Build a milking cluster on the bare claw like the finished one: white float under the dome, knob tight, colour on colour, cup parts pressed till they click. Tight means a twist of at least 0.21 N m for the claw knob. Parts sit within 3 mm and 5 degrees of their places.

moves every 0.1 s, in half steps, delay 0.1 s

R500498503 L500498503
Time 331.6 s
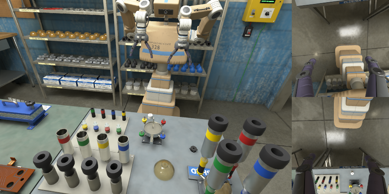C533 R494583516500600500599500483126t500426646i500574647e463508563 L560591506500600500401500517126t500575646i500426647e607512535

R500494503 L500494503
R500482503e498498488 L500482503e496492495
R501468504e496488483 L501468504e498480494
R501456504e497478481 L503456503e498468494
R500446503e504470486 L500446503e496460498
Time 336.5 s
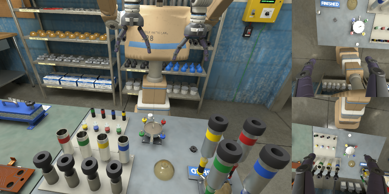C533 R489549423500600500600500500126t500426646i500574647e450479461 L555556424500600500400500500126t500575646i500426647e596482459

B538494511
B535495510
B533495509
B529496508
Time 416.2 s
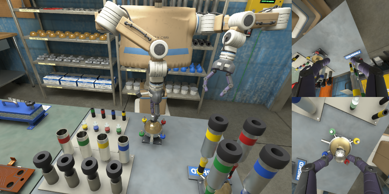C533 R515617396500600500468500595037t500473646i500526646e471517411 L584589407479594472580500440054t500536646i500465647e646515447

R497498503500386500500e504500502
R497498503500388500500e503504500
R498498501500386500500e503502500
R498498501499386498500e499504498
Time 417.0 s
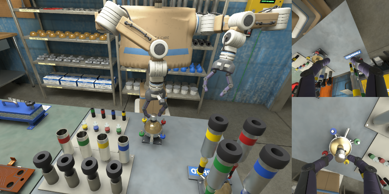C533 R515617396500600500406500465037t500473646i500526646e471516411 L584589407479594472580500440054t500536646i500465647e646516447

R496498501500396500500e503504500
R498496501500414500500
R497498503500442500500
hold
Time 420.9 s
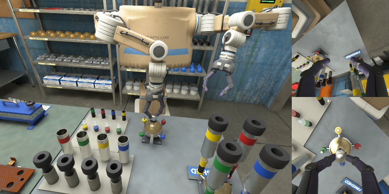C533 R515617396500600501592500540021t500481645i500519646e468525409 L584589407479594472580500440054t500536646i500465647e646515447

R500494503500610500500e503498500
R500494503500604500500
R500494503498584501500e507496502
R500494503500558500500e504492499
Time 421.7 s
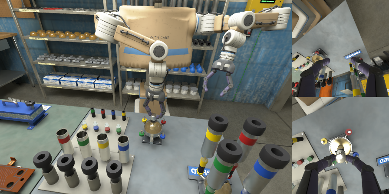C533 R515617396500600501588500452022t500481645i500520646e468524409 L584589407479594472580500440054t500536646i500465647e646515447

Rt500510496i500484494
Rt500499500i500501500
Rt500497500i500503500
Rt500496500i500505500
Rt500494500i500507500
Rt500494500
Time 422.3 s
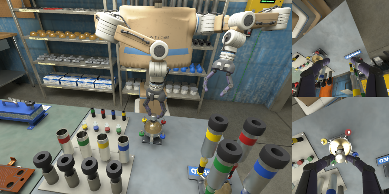C533 R515617396500600501587500451029t500477646i500522646e468524409 L584589407479594472580500440054t500536646i500465647e646515447

Rt500496500
R496494501t500499500i500501500
R495474504499496498500
R490452506497488497500
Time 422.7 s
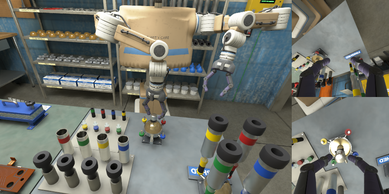C533 R515617396500600501587500451040t500471646i500528646e468524409 L584589407479594472580500440054t500536646i500465647e646515447

R466444518493464495500
R439450533492440494500
R421466543489424491500
R412480548488412489500e387470499
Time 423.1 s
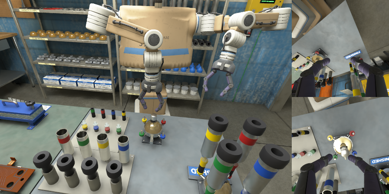C533 R509607399503600497596496472040t500472646i500528646e458517408 L584589407479594472580500440054t500536646i500465647e646515447

R411494549488406489500e385482506
R418502546489408491500e387494512
R421508543488406489500
R423512542488408489500
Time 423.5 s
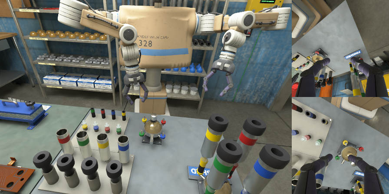C533 R493605408515599493593489535040t500472646i500528646e434512408 L584589407479594472580500440054t500536646i500465647e646515447

R423516542488406489500
R423520542488406489500
R423526542488406489500
R424532540487408490500e403534561
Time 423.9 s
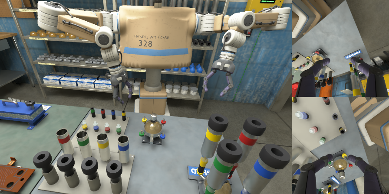C533 R477609416526597498551488585040t500472646i500528646e410518416 L584589407479594472580500440054t500536646i500465647e646516447

R424544540485406489500e418536564
R430556538487410488500e437538556
R446570530489424491500
R466576518492444494500
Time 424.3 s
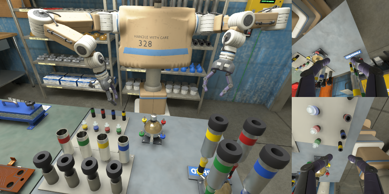C533 R462618424532594508489495599040t500472646i500528646e393526429 L583589407479594472580500440054t500536646i500465647e646516447

R484564509495470497500
R495544504497488500500e503540500
R500522503
hold
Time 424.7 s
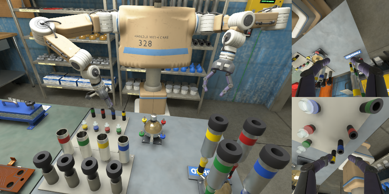C533 R458631427532594513463499593040t500472646i500528646e392534430 L583589407480594472580500440054t500536646i500465647e646515447

hold
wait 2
R501498502
R503498500
hold
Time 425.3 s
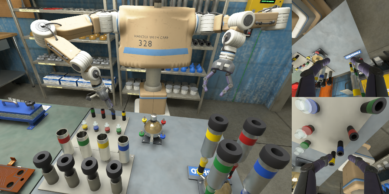C533 R458632427532594513463500593040t500472646i500528646e392536431 L583589407480594472580500440054t500536646i500465647e646515447

hold
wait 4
R500508503t500504500i500496500
R498518501
R498524501t500504500i500496500
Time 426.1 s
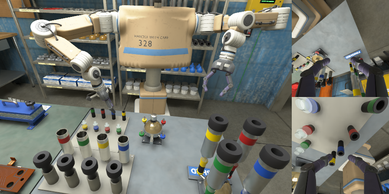C533 R458633427532594513463500593038t500472646i500527646e392536430 L584589407480594472580500440054t500536646i500465647e646515447

R498522501498502501500t500504500i500496500
R500514503t500504500i500496500
R500508503t500504500i500496500
Rt500504500i500496500
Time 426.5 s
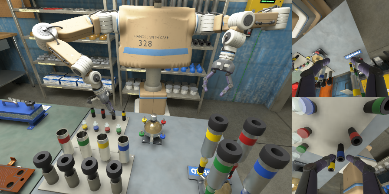C533 R458637427532594513464500593028t500478646i500522646e393539430 L583589407480594472580500440054t500536646i500465647e646515447

Rt500504500i500496500
Rt500504500i500496500
Rt500504500i500496500
Rt500504500i500496500
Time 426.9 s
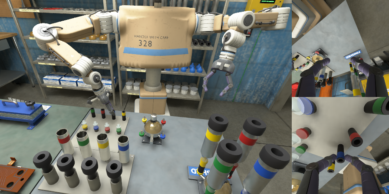C533 R458638427532594512464500593018t500483646i500518646e393539430 L583589407480594472580500440054t500536646i500465647e646515447

Rt500507497i500489496
Rt500522489i500467482
R500494500t500534478i500452464
R500476500t500536475i500450459
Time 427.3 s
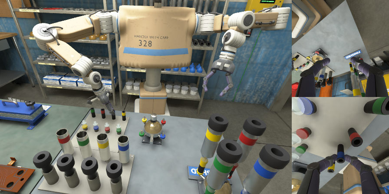C533 R458638427532594512464500593013t500486645i500515646e393539430 L583589407480594472580500440054t500536646i500465647e646515447

R503452500t500536475
R516428491500506500500t500535476i500450459
R531414481500514500500t500535477
R551414470502518499500e528454468
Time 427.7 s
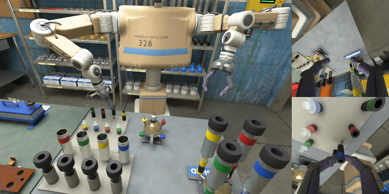C533 R460627425532594511467500594012t500487644i500516646e392535430 L583589407480594472580500440054t500536646i500465647e646515447

R566422460502520499500e543452455 Le499500498
R576432454500522500500
R582440452500526500500
R587444448500528500500
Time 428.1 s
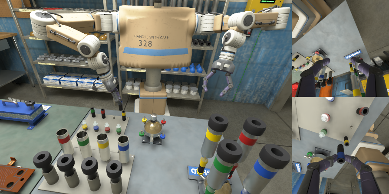C533 R473612416533594506481500598012t500487644i500516646e399526423 L584589407480594472580500440054t500536646i500465647e646515447

R585452446500528500500
R587458445500528500500
R588464446499528498500
R590470445499528498500
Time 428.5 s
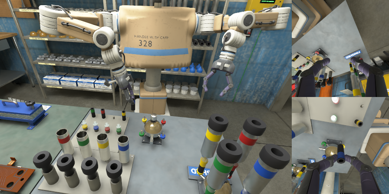C533 R491604405534594500501499600012t500487644i500515646e415520413 L584589407480594472580500440054t500536646i500465647e646515447

R591476444499528498500e593484474
R593484443499528498500
R590494442499526498500
R586514443499524498500
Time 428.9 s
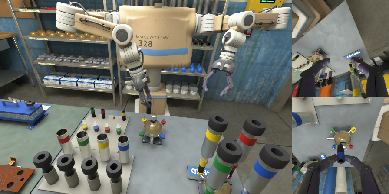C533 R510600392533594494520499598012t500487644i500515646e434517408 L584589407480594472580500440054t500536646i500465647e646515447

R580534449499522498500
R558556464497518500500
R533570477497514500500
R512564490497508500500
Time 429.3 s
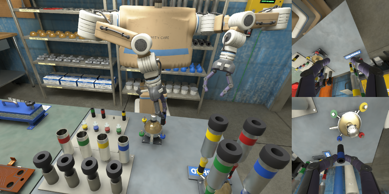C533 R525608383532594489534499594012t500487644i500515646e452522406 L584589407480594472580500440054t500536646i500465647e646515447

R500544497
R496522501
hold
R495500504
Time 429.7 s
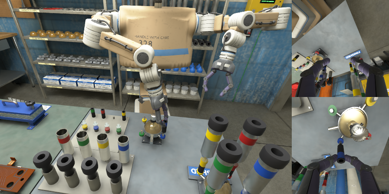C533 R526616382532594488536500593012t500487644i500515646e456529406 L584589407480594472580500440054t500536646i500465647e646515447

hold
R497498503
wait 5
R495498504
hold
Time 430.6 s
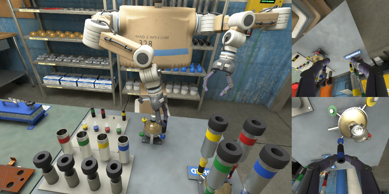C533 R526616382532594488536500593012t500487644i500515646e456530406 L584589407479594472580500440054t500536646i500465647e646515447

hold
R497496503
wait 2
R497504500503500497500
R496510495507502496500
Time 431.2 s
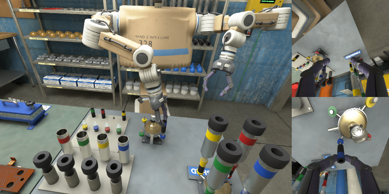C533 R526616382532594488536500593012t500487644i500515646e455529406 L584589407479594472580500440054t500536646i500465647e646515447

R496514498
R497514500
R498514504
R497514503
